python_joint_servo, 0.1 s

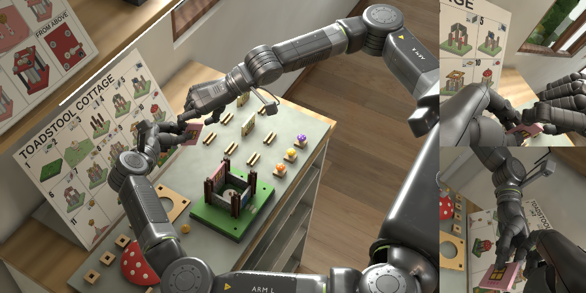R joints 95 38 -94 96 76 -30 2, 575 -35 1050, 39 18 -90, 43 83 35, 32, tips 16 15 107, 16 79 109, 6 44 69, -10 40 61, -22 40 55. L joints 78 25 -76 59 135 -51 13, 585 -12 1037, -46 -81 -38, -89 44 15, 2, tips 14 -37 124, 24 -53 126, 6 -55 125, -10 -42 58, -22 -41 52. Torso joints 309. Base. Camera 41 686 2014, 35 -55 -76, -84 -54 0
right.servo_j([1.664, 0.669, -1.643, 1.684, 1.331, -0.521, 0.042])
right.gripper.move(0.032)
right.move_thumb(0.016, 0.015, 0.107)
right.move_index(0.016, 0.079, 0.109)
right.move_middle(0.006, 0.044, 0.069)
right.move_ring(-0.010, 0.040, 0.061)
right.move_little(-0.022, 0.040, 0.055)
left.servo_j([1.354, 0.437, -1.333, 1.038, 2.357, -0.882, 0.230])
left.gripper.move(0.002)
left.move_thumb(0.014, -0.037, 0.124)
left.move_index(0.024, -0.053, 0.126)
left.move_middle(0.006, -0.055, 0.125)
left.move_ring(-0.010, -0.042, 0.058)
left.move_little(-0.022, -0.041, 0.052)
torso.move(0.309)
base.move(0.000, 0.000, 0.000)

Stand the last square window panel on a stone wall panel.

right.servo_j([1.678, 0.681, -1.636, 1.701, 1.341, -0.535, 0.044])
right.move_middle(0.006, 0.044, 0.073)
right.move_ring(-0.010, 0.040, 0.062)
right.move_little(-0.021, 0.039, 0.059)
left.servo_j([1.354, 0.438, -1.333, 1.039, 2.357, -0.882, 0.231])
left.gripper.move(0.000)
left.move_thumb(0.015, -0.046, 0.122)
left.move_index(0.023, -0.049, 0.124)
left.move_middle(0.006, -0.052, 0.124)
left.move_ring(-0.010, -0.042, 0.057)
left.move_little(-0.021, -0.040, 0.053)
